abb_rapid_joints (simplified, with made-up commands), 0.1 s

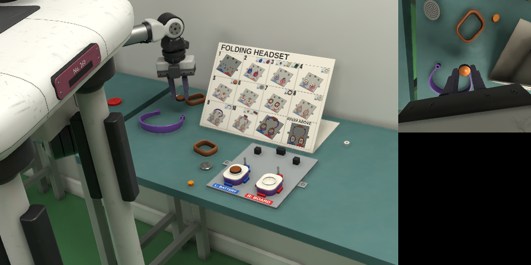R joints -39 94 92 87 86 88 123, 811 -41 803, 0 -1 -100, 18 -98 1, 28. Torso joints 526. Base. Camera -642 -601 1546, 82 29 -49, 27 -96 -10
MoveAbsJ [-39.4,94.3,91.5,86.8,85.5,88.3,122.5], v10, fine, tool0;
g_MoveTo 27.8;
Set_torso [525.6];
Set_base [0.0,0.0,0.0];

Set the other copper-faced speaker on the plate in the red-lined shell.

MoveAbsJ [-42.2,95.9,90.0,97.9,83.8,88.9,114.1], v500, fine, tool0;
g_MoveTo 24.8;
Set_base [-0.1,0.0,0.0];
